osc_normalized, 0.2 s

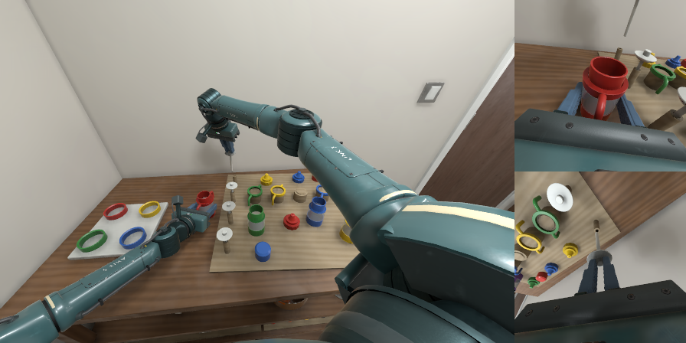R 673 -312 1024, 19 -31 -93, 85 52 0, 12. L 593 -157 865, 63 -71 -30, -75 -66 -1, 56. Base. Head -35 34. Camera 102 -51 1332, 68 -47 -56, -57 -82 0

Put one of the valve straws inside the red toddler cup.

[-0.106, 0.209, 0.119, 0.001, -0.002, -0.100, 1.00, 0.000, 0.000, 0.000, 0.000, 0.000, 0.000, 0.15, 0.000, 0.000, 0.000, 0.000, 0.000]
